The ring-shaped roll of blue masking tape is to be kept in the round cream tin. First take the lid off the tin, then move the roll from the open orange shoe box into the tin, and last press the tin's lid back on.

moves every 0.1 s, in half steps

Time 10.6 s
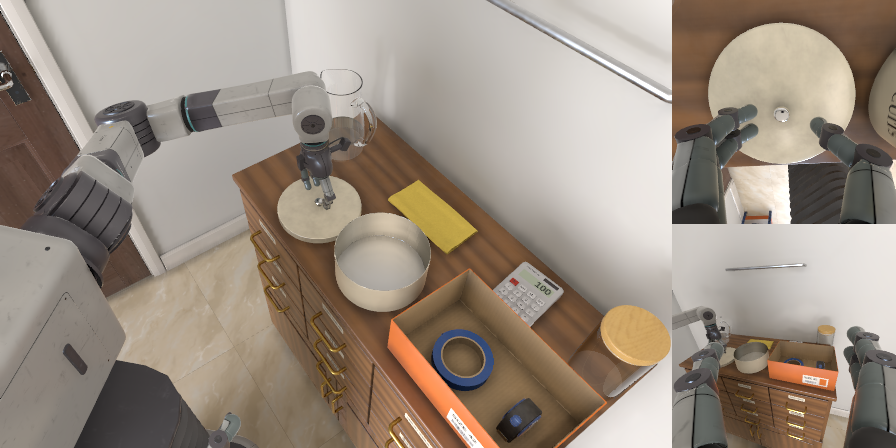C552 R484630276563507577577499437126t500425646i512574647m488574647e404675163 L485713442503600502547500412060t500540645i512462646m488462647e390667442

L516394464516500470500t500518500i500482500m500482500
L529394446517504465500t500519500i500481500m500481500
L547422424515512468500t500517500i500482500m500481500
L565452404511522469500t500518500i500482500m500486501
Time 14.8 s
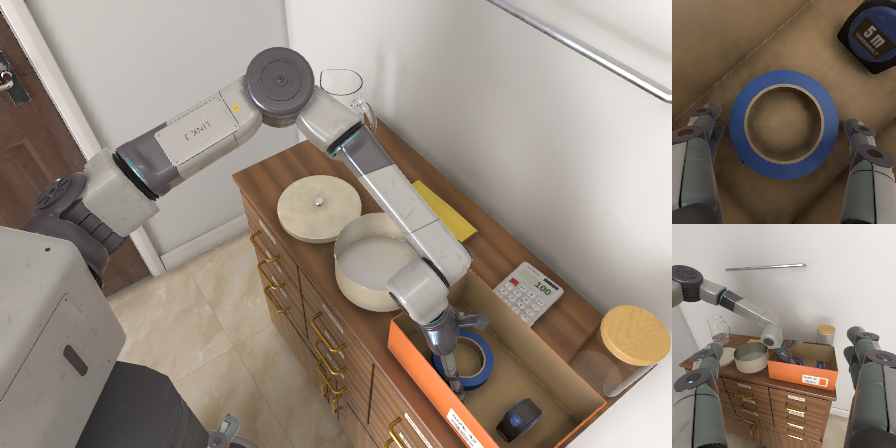C552 R484630276563507577577499437126t500425646i512574647m488574647e404674163 L553724347545589491481500402126t500574646i512428647m488428647e474618409

Lt500488500i500511500m500512500
Lt500489500i500510499m500512500
Lt500492500i500509500m500505500
Lt500495500i500503500m500504500
Lt500502501
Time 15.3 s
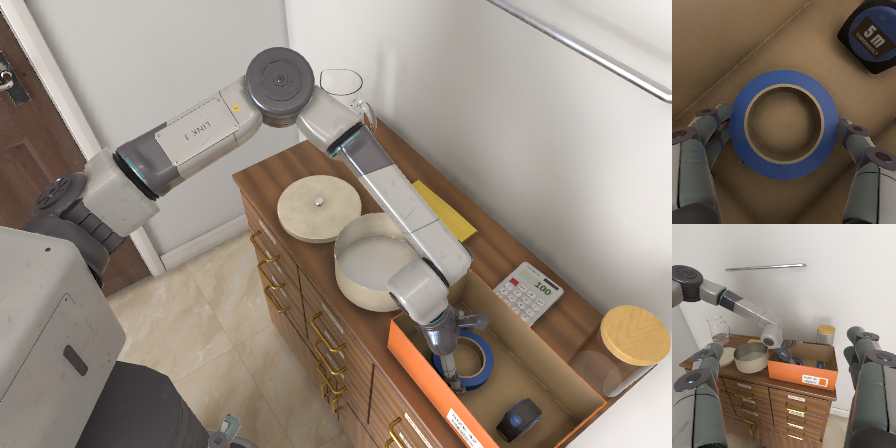C552 R484630276563507577577499437126t500425646i512574647m488574647e404674163 L553724347545589491480500402105t500562646i512439647m488440647e474618409

Lt500489503i500512502m500514502
Lt500475503i500522502m500522502
Lt500468501i500525501m500525501
Lt500467500i500526499m500527499
Lt500466499
hold
Lt500470500i500524500m500525500
Lt500473500i500521500m500522500
L498494500t500472500i500522500m500523500
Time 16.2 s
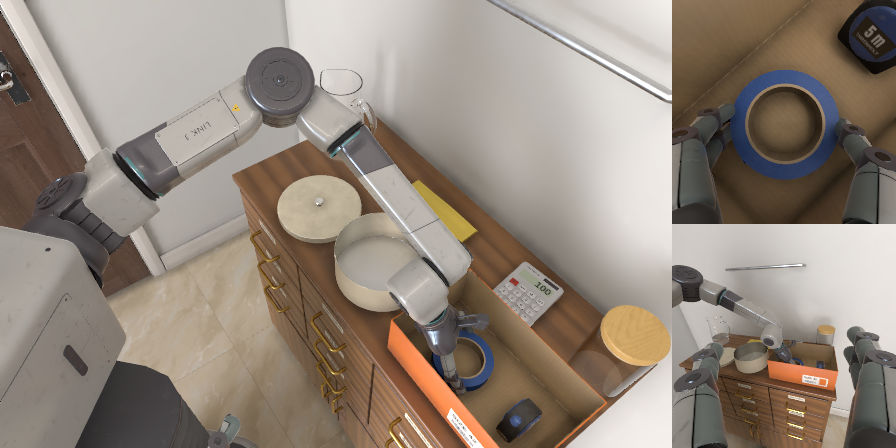C552 R484630276563507577577499437126t500425646i512574647m488574647e404674163 L553724347545589491481500402102t500562646i512442647m488443647e474618409

L498478500t500467500i500525500m500526500
L498458500i500526500
L498432498t500466500m500527500
L498412498
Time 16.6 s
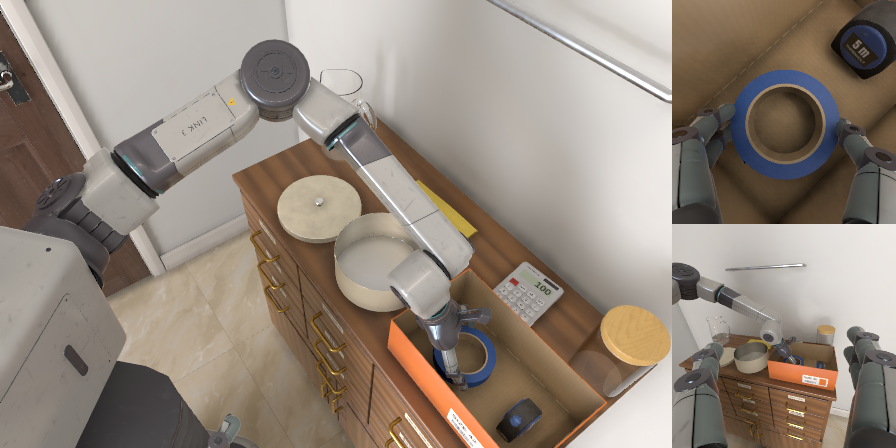C552 R484630276563507577577499437126t500425646i512574647m488574647e404674163 L553717347545589491481500402101t500562646i512442647m488443647e472615411

L498396500
L497392503e474476520
L490392512500498500500e467480528
L479404527500496502500
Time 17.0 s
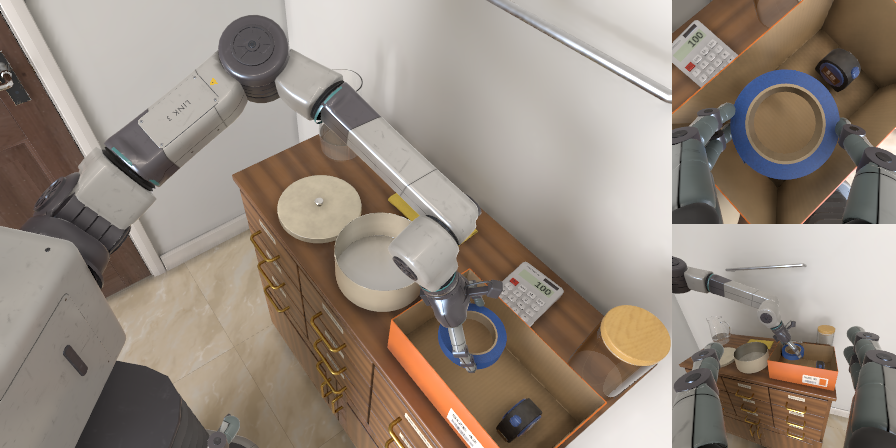C552 R484630275563507577577499437126t500425646i512574647m488574647e404674163 L553696348545589491481500402101t500562646i512442647m488443647e465609416

L465434555500488500500
R496496501 L450466577500482500500
L440492589500480500500
L439496594500478500500
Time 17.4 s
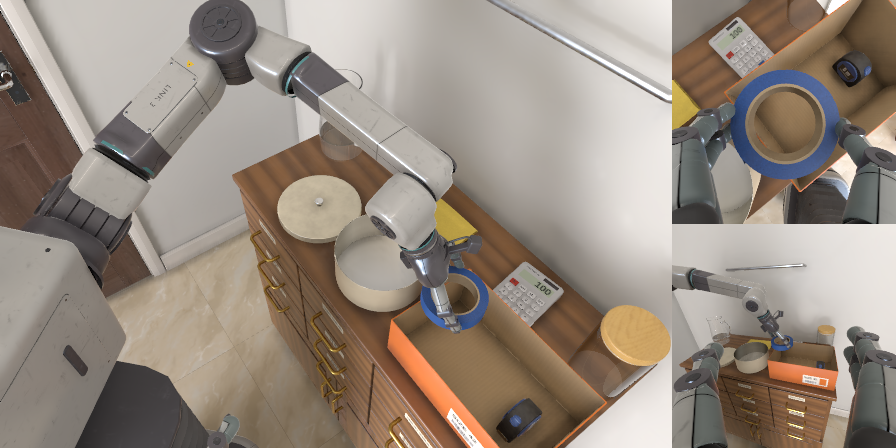C552 R484630276563507577577499437126t500425646i512574647m488574647e404674163 L544687362546589496491500400101t500562646i512442647m488443647e452609428

L439500594500478502500e427558566
L440500591500480502500
L441504593502478502500
L442506589502480500500
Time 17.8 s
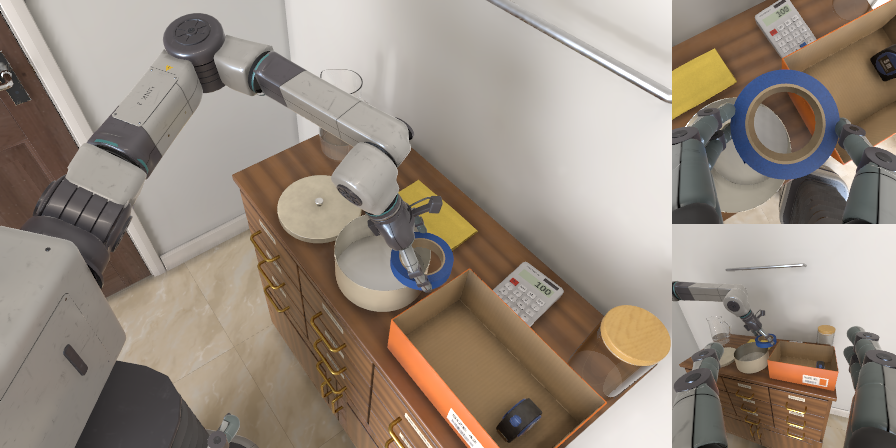C552 R484630276563507577577499437126t500425646i512574647m488574647e404674163 L532688381546589502506499400101t500562646i512442647m488443647e435625442

L447508582502482500500
L451510573500482502500
L463506553502486502500
L474504539502490502500e469550499
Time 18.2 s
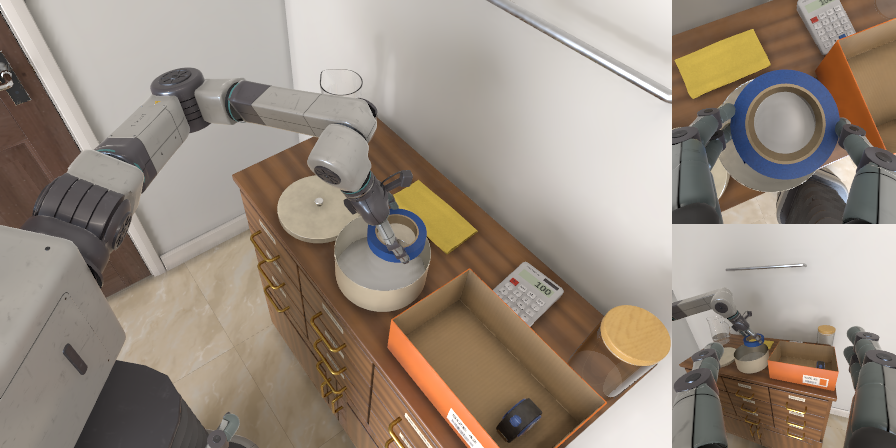C552 R484630276563507577577499437126t500425646i512574647m488574647e404674163 L523690396545589507517499402101t500562646i512442647m488443647e421653446

L486500520
hold
hold
hold
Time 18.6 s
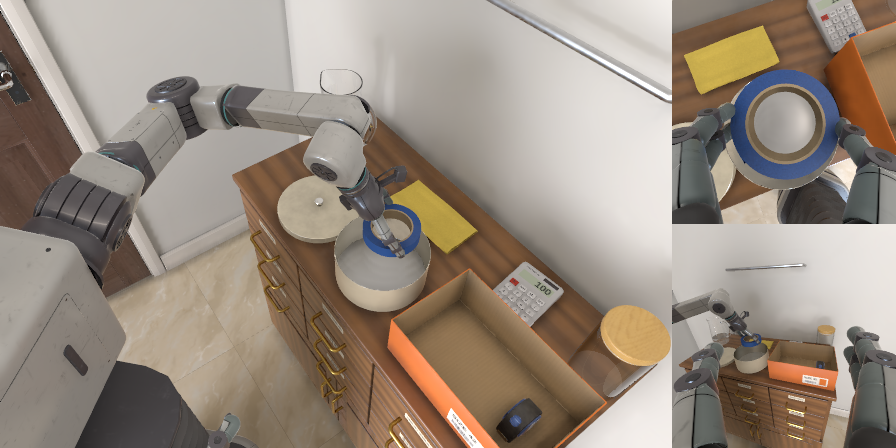C552 R484630276563507577577499437126t500425646i512574647m488574647e404675163 L521690399544589509519500402101t500562646i512442647m488443647e419656446

L498514500
L498534498
L498556498
L496566499
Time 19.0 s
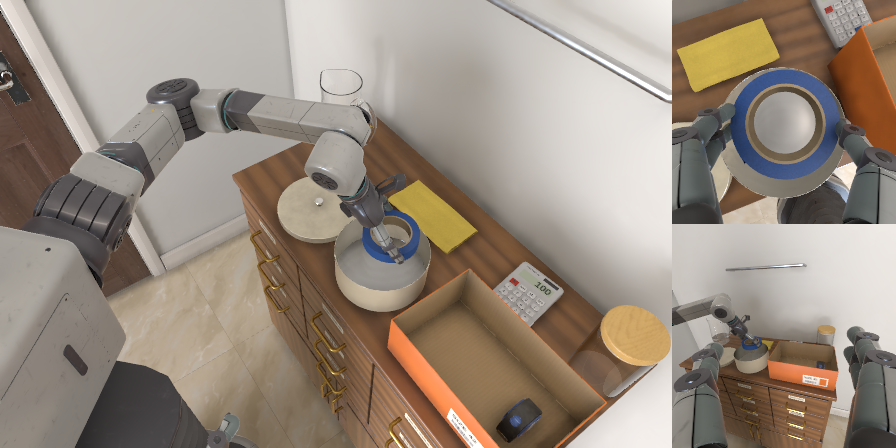C552 R484630276563507577577499437126t500425646i512574647m488574647e404675163 L521697399544589509520500402101t500562646i512442647m488443647e418657446

L496576499
L496578499
L498570498
L498560498
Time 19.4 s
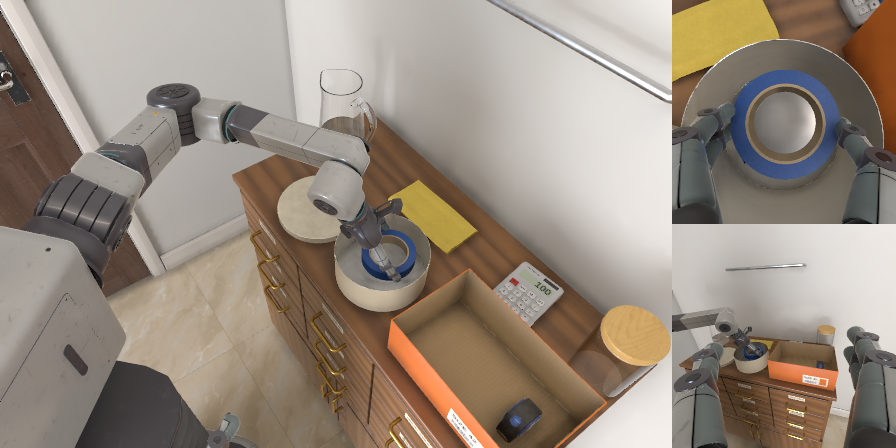C552 R484630276563507577577499437126t500425646i512574647m488574647e404675163 L521713399544589509519500402101t500562646i512442647m488443647e417659445

L498542500
L498526498
L498516498
L496514499
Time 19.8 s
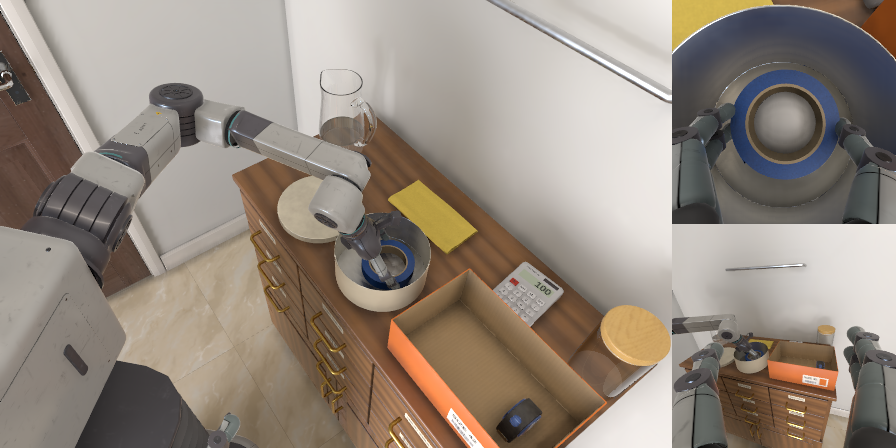C552 R484630276563507577577499437126t500425646i512574647m488574647e404675163 L521721399544589509520500402101t500562646i512442647m488443647e417659445

L498512500
L496512499
L498504498
hold
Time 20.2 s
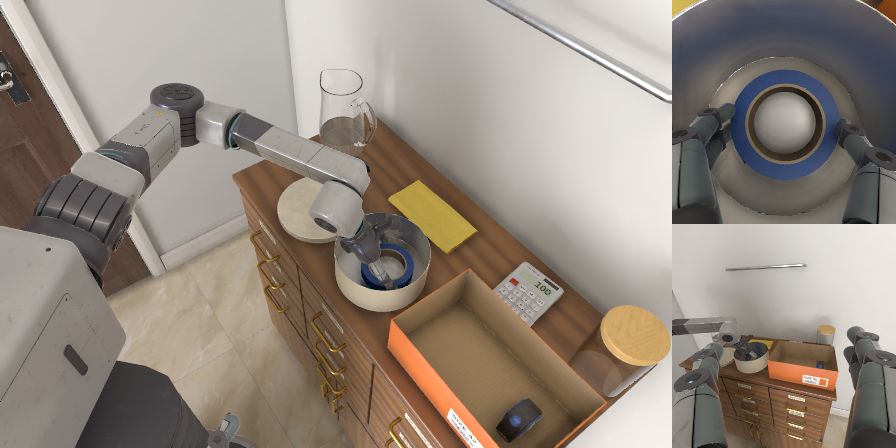C552 R484630276563507577577499437126t500425646i512574647m488574647e404675163 L521724399544589509519500402101t500562646i512442647m488443647e417659445

hold
L498498500t500475502i500520501m500520501
Lt500491501i500507501m500507501
L498496498t500501500i500499500m500499500
Lt500501500i500499500m500499500
Lt500501500i500498500m500498500
Lt500501500i500498500m500498500
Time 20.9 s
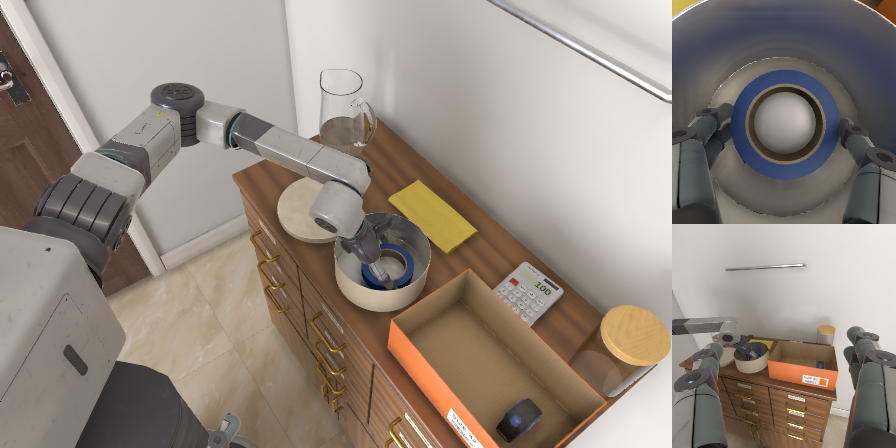C552 R484630276563507577577499437126t500425646i512574647m488574647e404675163 L521724399544589509519500402107t500564646i512440647m488440647e417659445

Lt500505500i500494500m500494500
Lt500506500i500493500m500492500
Lt500504500m500494500
Lt500501500
Lt500499500
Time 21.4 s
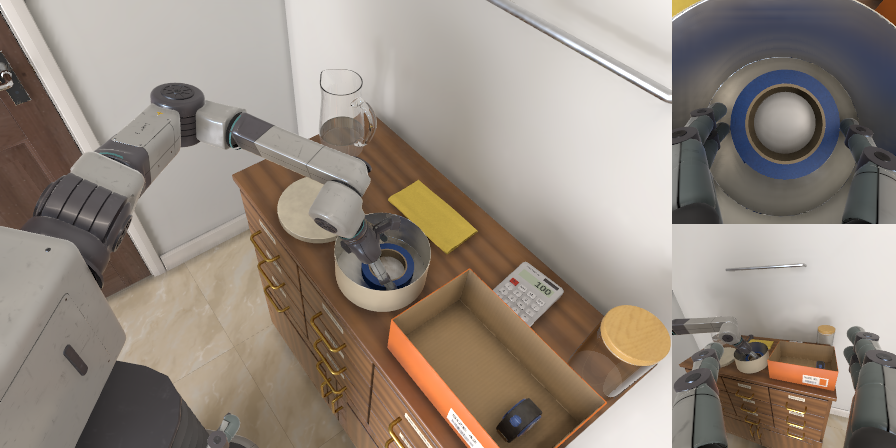C552 R484630276563507577577499437126t500425646i512574647m488574647e404675163 L521724399544589509519500402120t500569646i512432647m488432647e417659445

hold
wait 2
L498478500
L498454500t500497500i500503500m500503500
L498430498t500491500i500508500m500508500
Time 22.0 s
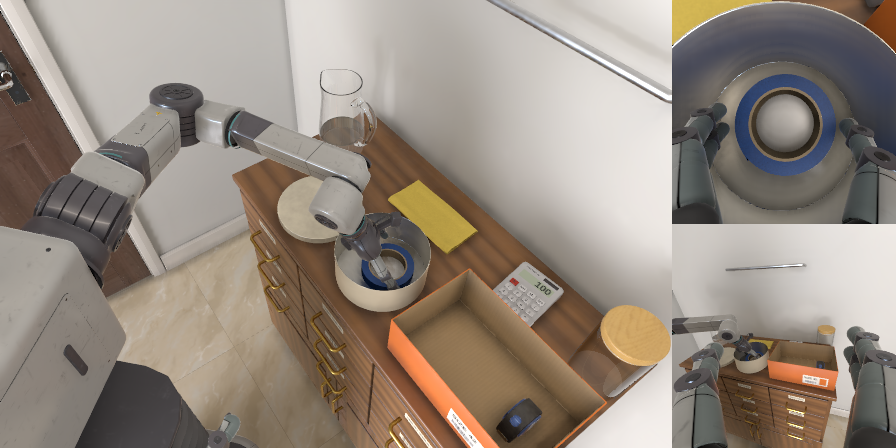C552 R484630276563507577577499437126t500425646i512574647m488574647e404675163 L521720399544589509520500402118t500568646i512433647m488433647e417659445

L496412499t500488500i500512500m500512500
L491400504i500511500m500511500
L483402516498498502500t500494500i500512500m500511500
L464428539496492511500t500495500i500512500m500512500
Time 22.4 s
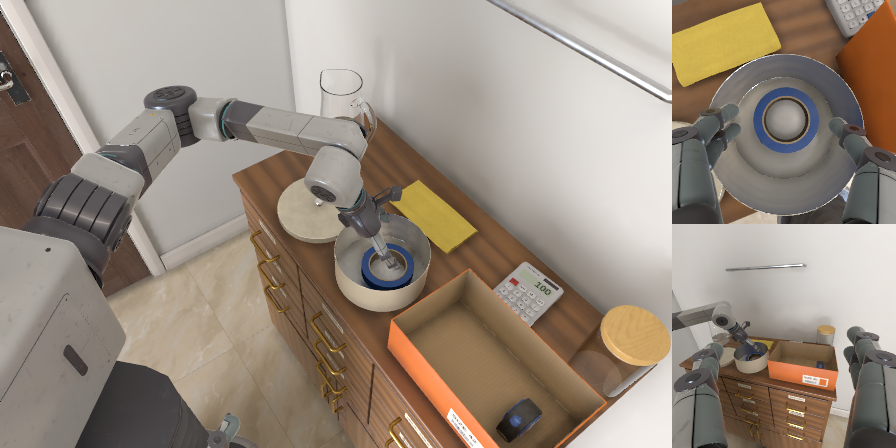C552 R484630276563507577577499437126t500425646i512574647m488574647e404675163 L520701400544589509520500402092t500556646i512447647m488446647e415661445

L446462563492486520500t500495500i500512500m500512500
L435486578491484525500t500493500i500512500m500512500
L431494585492482526500t500492500i500512500m500512500
L429498586492482526500t500491500i500512500m500512500
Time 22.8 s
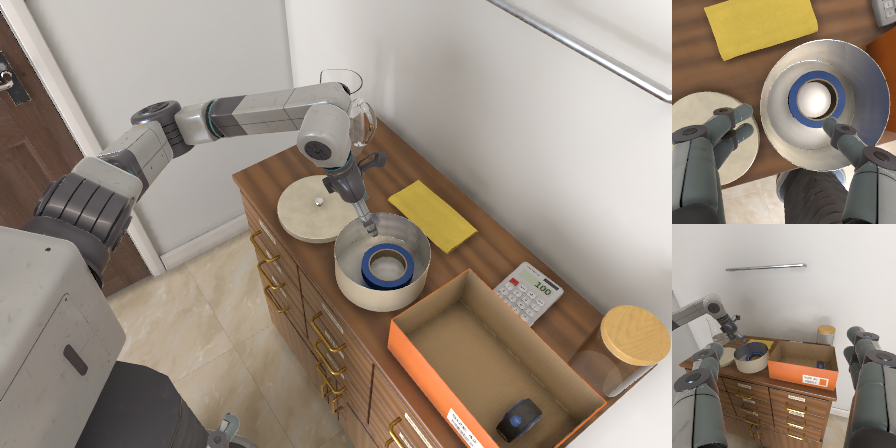C552 R484630276563507577577499437126t500425646i512574647m488574647e404675163 L508696415529595507530497405070t500549646i512461647m488461647e407669443

L429500586492482526500t500491500i500512500m500512500e464508496
L429500584492484526500t500491500i500512500m500512500e462482504
L430500583494484526500t500490500i500505500m500505500e461462511
L437516576494484526500t500488500i500505500m500505500e467474507
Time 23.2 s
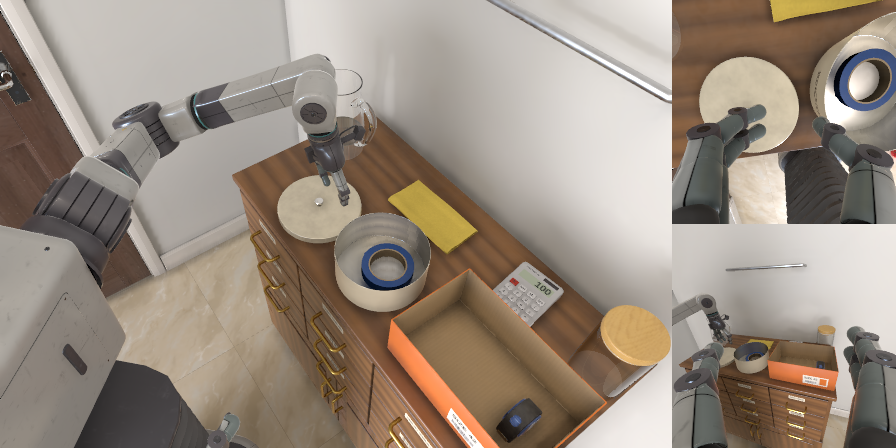C552 R484630276563507577577499437126t500425646i512574647m488574647e404674163 L493697432511599503541498409046t500538646i512474647m488474647e398668443

L445534568493486524500t500488500m500503500e473476506
L463554543495492515500t500497499i500504499m500504499e474482504
L481562523t500489496i500511497m500511497e478488501
L491556506t500496500i500501500m500501500e487502497
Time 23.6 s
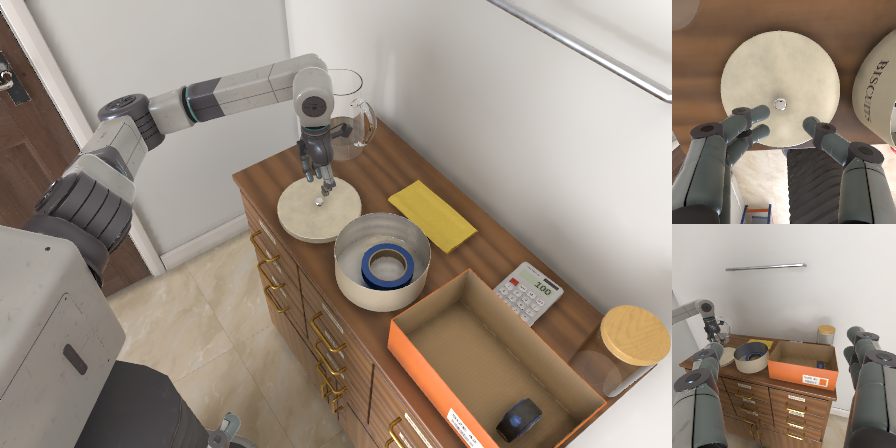C552 R484630276563507577577499437126t500425646i512574647m488574647e404675163 L485707442500600499547500412031t500527645i512479646m488479646e393664444

L496538499t500491498i500504499m500504499
L498518498t500502501i500495501m500496501
L498504498t500501501
Li500496501m500496501
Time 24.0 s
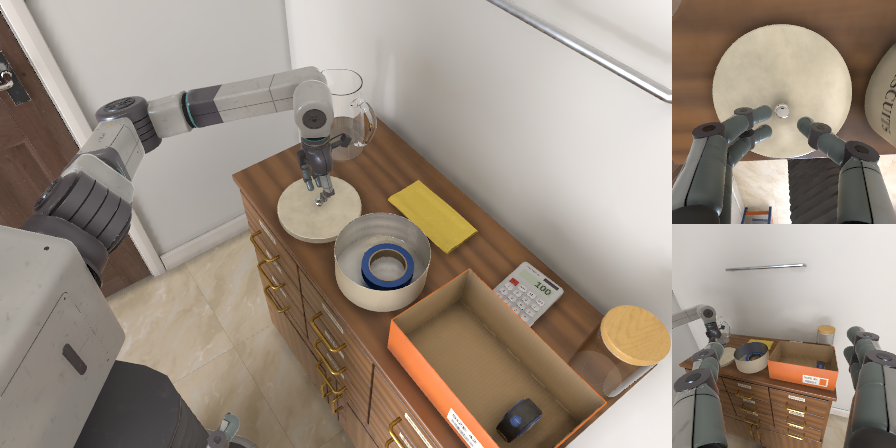C552 R484630276563507577577499437126t500425646i512574647m488574647e404674163 L485713443500600500547500412027t500524645i512479646m488479646e392665443

hold
L498498498
L498512498
L496526501
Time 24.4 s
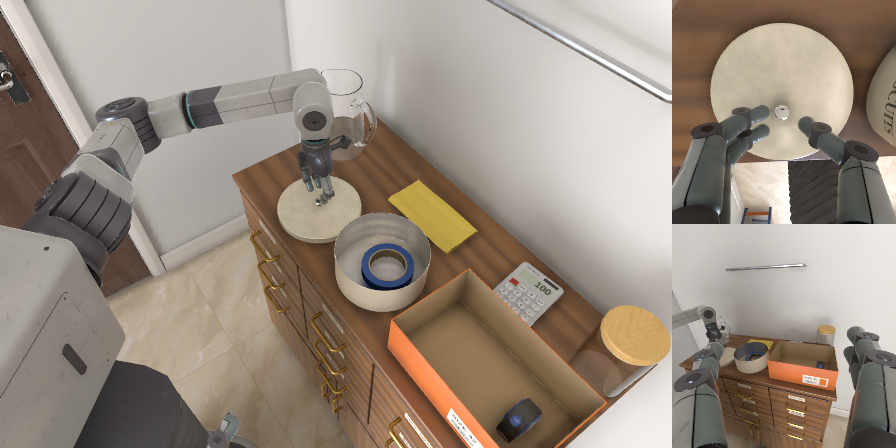C552 R484630276563507577577499437126t500425646i512574647m488574647e404674163 L485715443500600500547500412029t500524645i512477646m488477646e391665443

L496530501500498500500
L496526501
L498518500
L496514499
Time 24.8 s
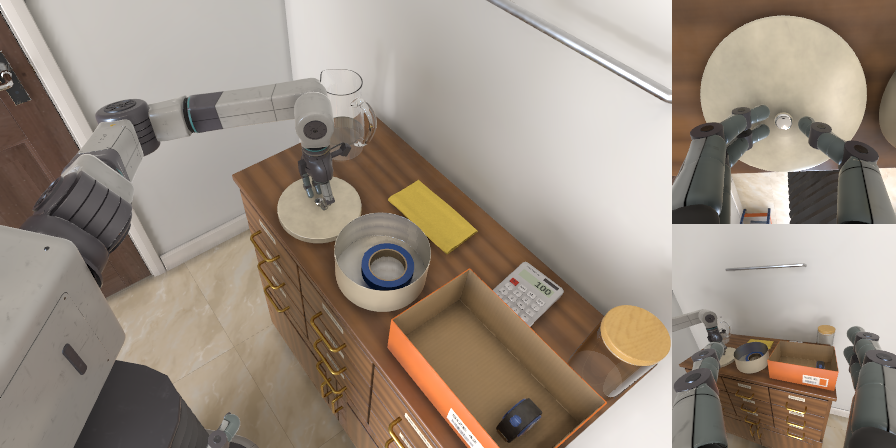C552 R484630276563507577577499437126t500425646i512574647m488574647e404674163 L485720443500600500548500412029t500524645i512477646m488477646e391666443

L496512499
L498510498
L498504498
L498500498
hold
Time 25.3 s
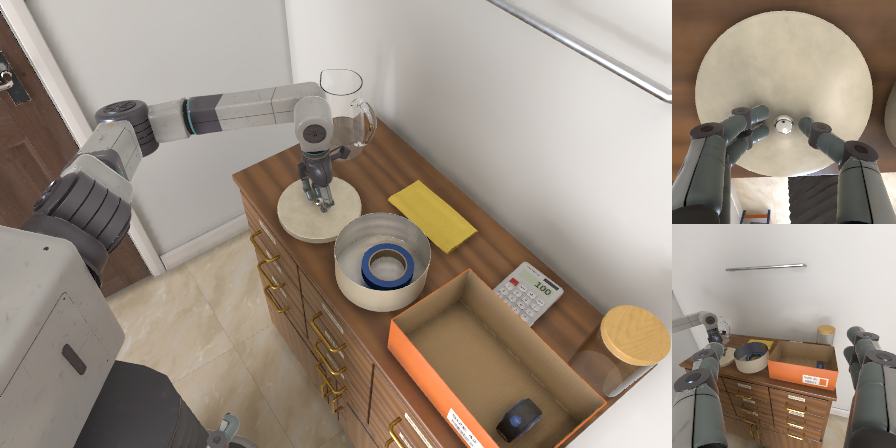C552 R484630276563507577577499437126t500425646i512574647m488574647e404674163 L485722443500600500548500412029t500524645i512477646m488477646e391666443

hold
Lt500495500i500505500m500505500
hold
hold
Lt500495500i500505500m500505500
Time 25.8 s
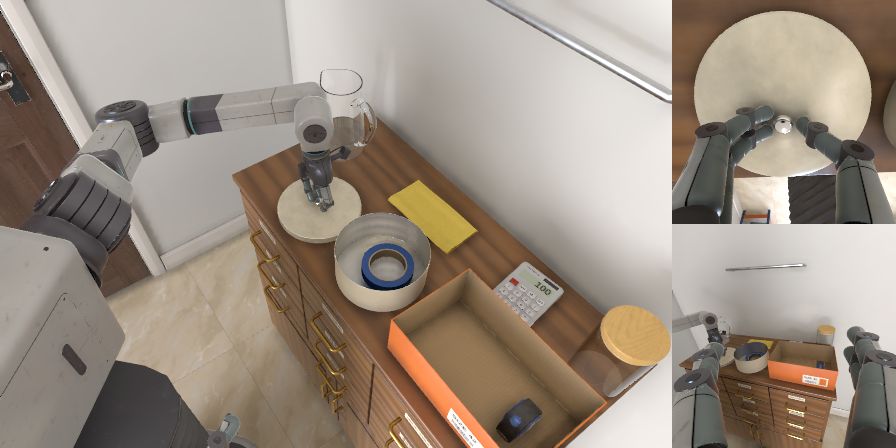C552 R484630276563507577577499437126t500425646i512574647m488574647e404674163 L485722443500600500548500412022t500521646i512481646m488481646e391667443

Lt500495500i500505500m500505500
Lt500495500
Lt500494499i500505500m500505500
Lt500493499i500505500m500500499
